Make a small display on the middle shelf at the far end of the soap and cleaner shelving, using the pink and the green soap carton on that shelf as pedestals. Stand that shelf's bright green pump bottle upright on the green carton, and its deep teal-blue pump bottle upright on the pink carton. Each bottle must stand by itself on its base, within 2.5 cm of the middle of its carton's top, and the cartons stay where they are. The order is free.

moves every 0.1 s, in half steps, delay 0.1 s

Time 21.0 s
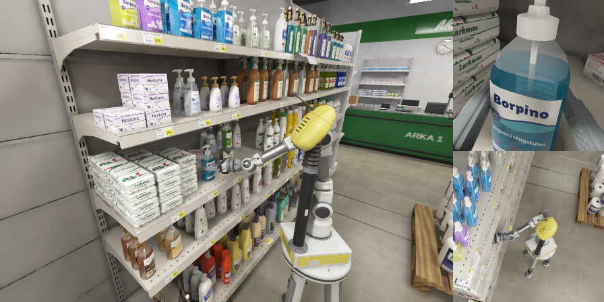C521 R471610495409518537538500592073e607563464

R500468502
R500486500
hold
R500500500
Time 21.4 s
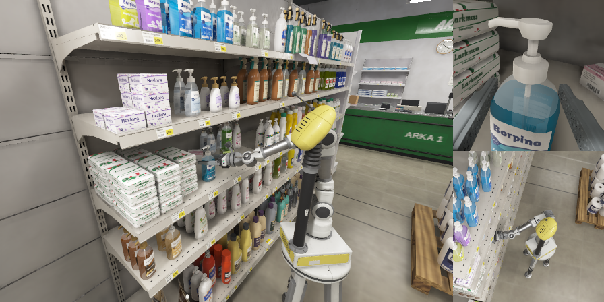C521 R471605496409518538538500592073e608563464

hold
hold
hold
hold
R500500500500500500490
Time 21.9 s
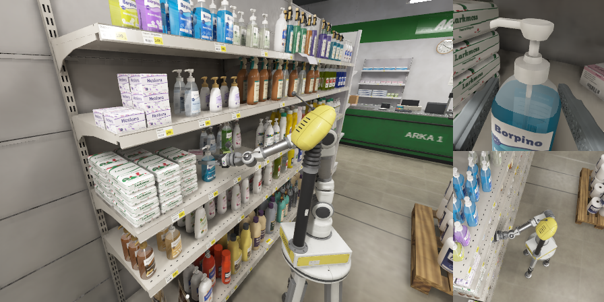C521 R471605496409518538538500592069e608563464

R500500500500500500510
hold
hold
hold
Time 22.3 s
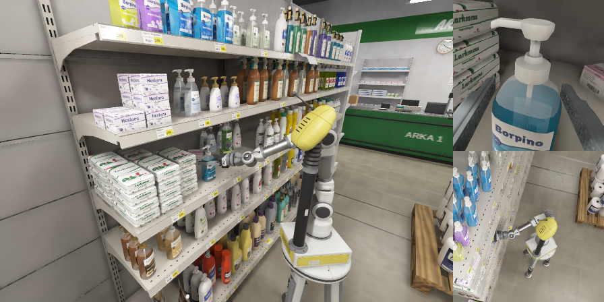C521 R471605496409518538538500592079e608563464

R500504500
R500514500
R502526500
R502536500
R502536498500498500500
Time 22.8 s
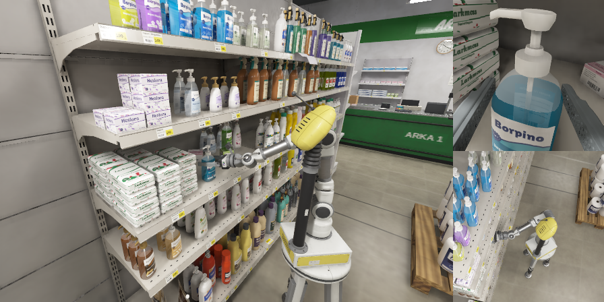C521 R471607496409518538538500592079e608563464

R502532500
R502522500
R500512500
hold
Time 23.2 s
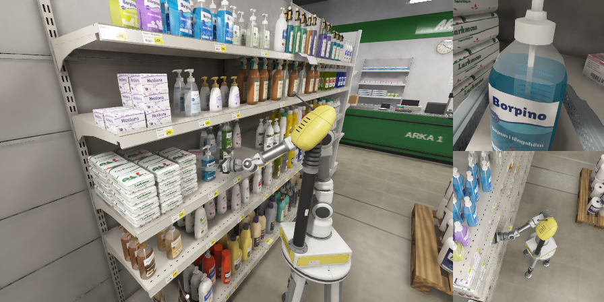C521 R472613496409518537538500593079e606564465

hold
R500500500500500500460
R500500500500500500460
R500500500500500500460
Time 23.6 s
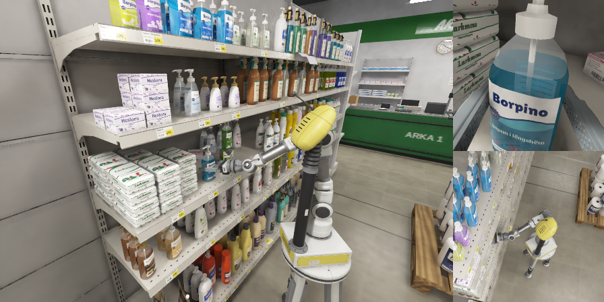C521 R472614496409518537538500593072e605564465

R500500500500500500490
R500494500500500500490
R500482500500500500490
R500466500
R502450500
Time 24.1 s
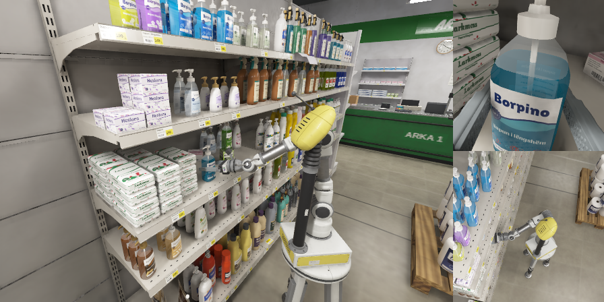C521 R471613496409518537538500593071e606564465

R500452500
R500466500
hold
hold
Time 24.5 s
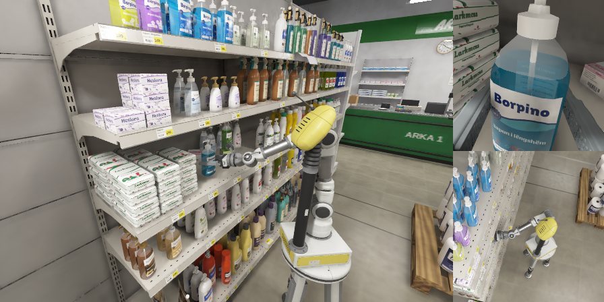C521 R471605496409518537538500593071e609563464

hold
R507490516500502500500
R514480535500506500500
R521462567500510500500
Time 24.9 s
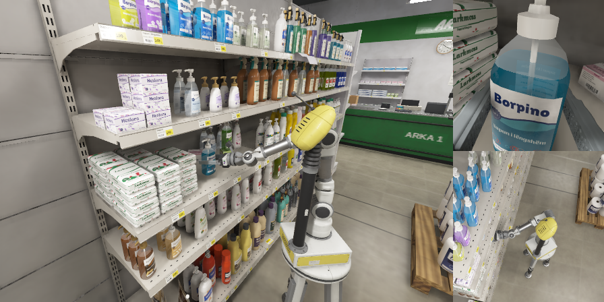C521 R472604497409518538538500592071e609563464

R523454589500514500500
R517448609500518502500
R507454613500520500500
R480470612500520500500
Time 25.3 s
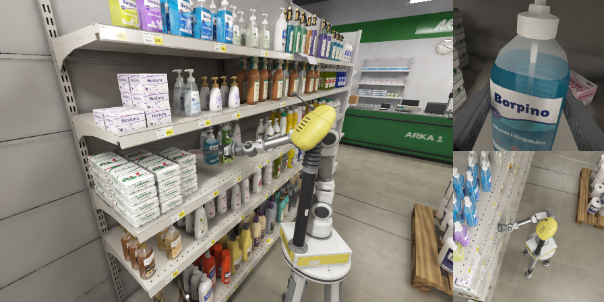C521 R475596515413517547547500588071e611563464

R459482607500518500500
R440498601502516500500
R430504595502516500500e401526533
R427510593500516502500e397534533
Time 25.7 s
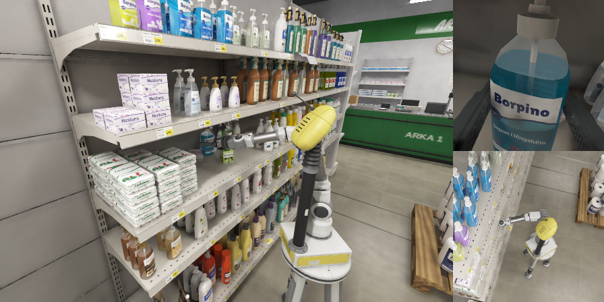C521 R467593536419518557557500582071e599565470

R425510590500516502500e397542533
R435508590502516500500
R445506584502514500500
R457502570500512500500
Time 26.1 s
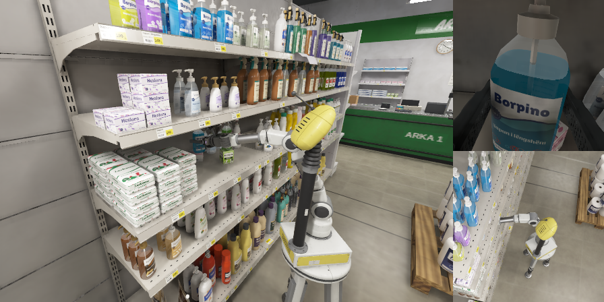C521 R453595554426518565566500575071e579573477

R468504557500508502500
R480514533500506500500
R491524517
R497522504
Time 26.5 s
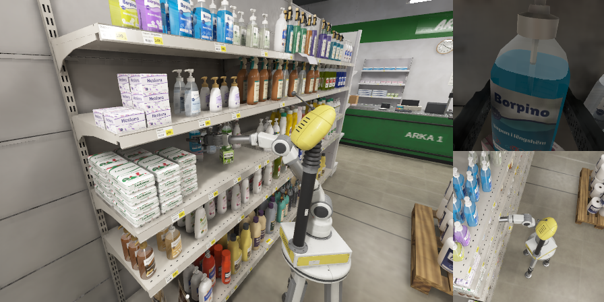C521 R447598564430518569570500571071e569580483

R500512500
R500504498
R500504498500500500500
hold
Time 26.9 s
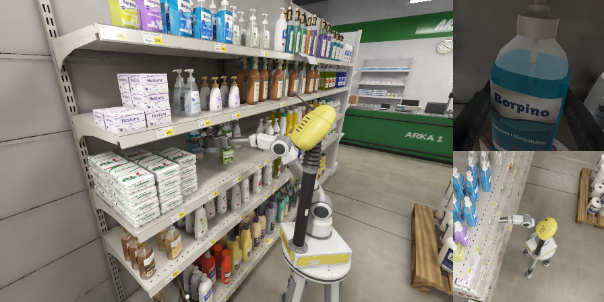C521 R447600565430517569570500571071e568581483

hold
hold
R500498500
hold
hold
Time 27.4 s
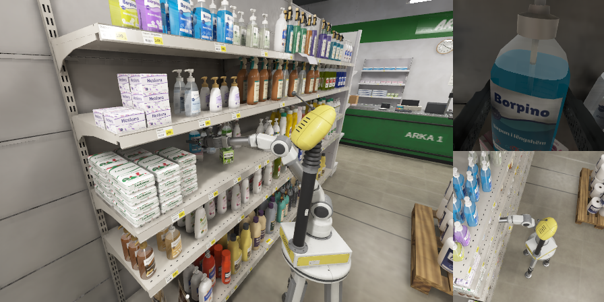C521 R447600565430518569570500571071e568581483

hold
R500500500500500500510
hold
hold
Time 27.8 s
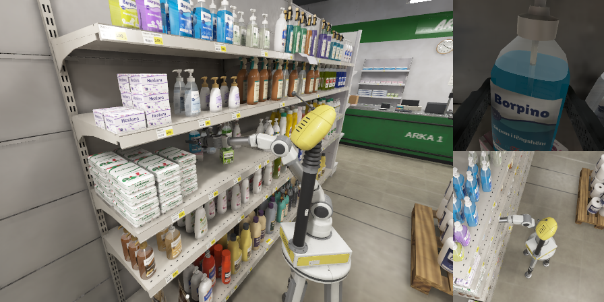C521 R447599565430517569570500571080e568581483

hold
R505502495
R515504484
R530504469
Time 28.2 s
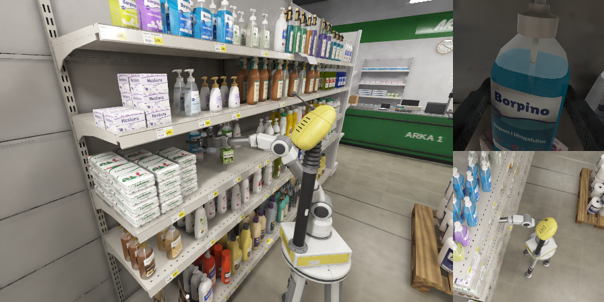C521 R448600564430518569570500571080e568581483

R549504450
R565500432500498500500
R573496417500494500500
R573496409500488500500
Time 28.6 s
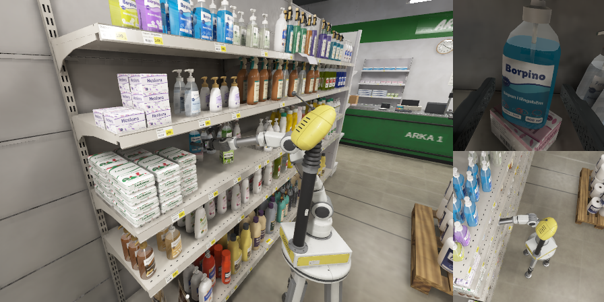C521 R458600554429517569570500572080e577574476

R570494401500480500500
R570494403498480500500
R579496410498486500500
R586498418
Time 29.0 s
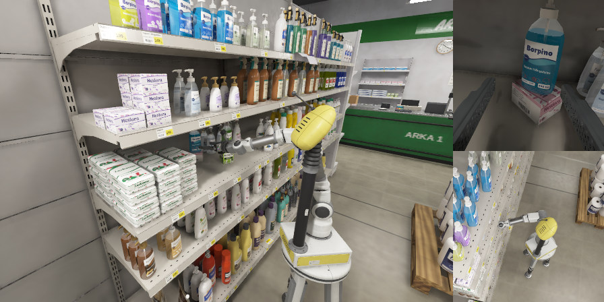C521 R472599535422517560561500579080e597565470

R594500427500504498500
R595502431500510498500
R597506432500514498500
R596508427498516500500
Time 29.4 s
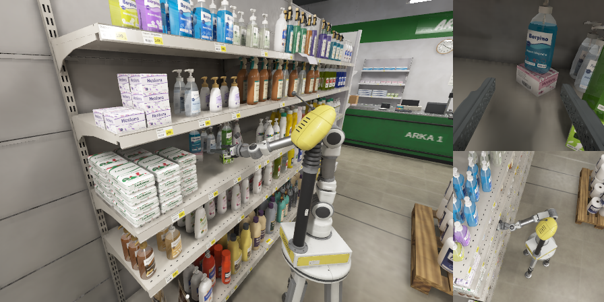C521 R490599520423517562563500578080e616562463

R586508424498514500500
R574508426498512498500
R557506439500508498500
R538504458500506498500
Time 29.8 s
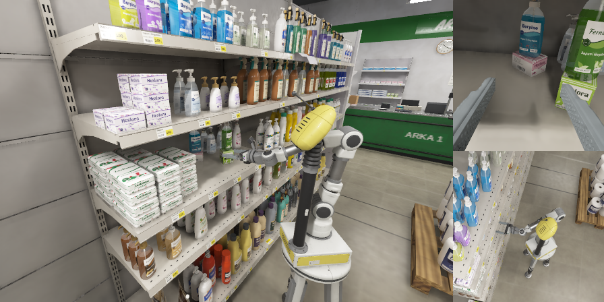C521 R507600506429517568569500572080e632563459

R518502481
hold
R500502500
hold
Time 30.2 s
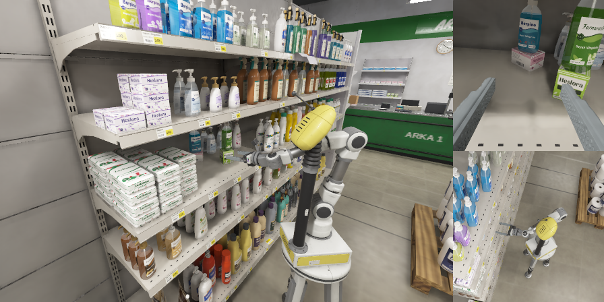C521 R510600502430517569570500571080e636564458

hold
hold
hold
hold
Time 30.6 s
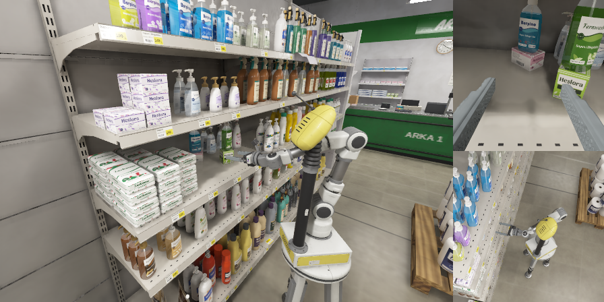C521 R510601502430517569570500571080e636564458

hold
hold
hold
hold
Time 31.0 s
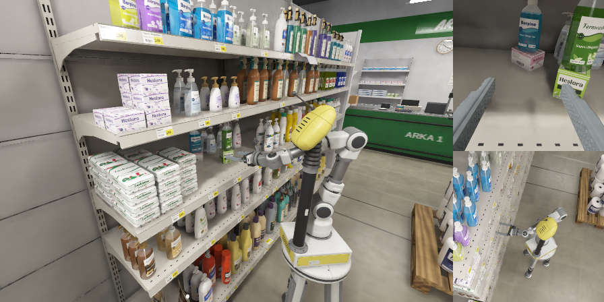C521 R510601502430517569570500571080e636564458

done
